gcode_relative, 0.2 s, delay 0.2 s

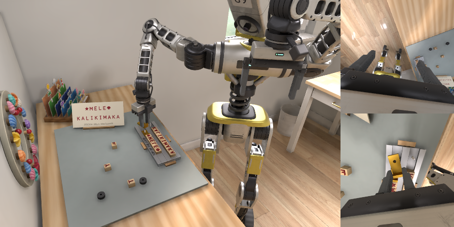R 78 -447 76, 1 0 -100, -82 57 -1, 25. L 442 -14 475, 0 0 -100, 0 -100 0, 110. Base. Camera 1026 -171 766, -83 -13 -54, -16 99 0

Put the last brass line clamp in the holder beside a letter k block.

T1 G91 G1 X-5.7 Y7.3 Z-1.7 A0.0 B0.2 C-4.3 S0.5
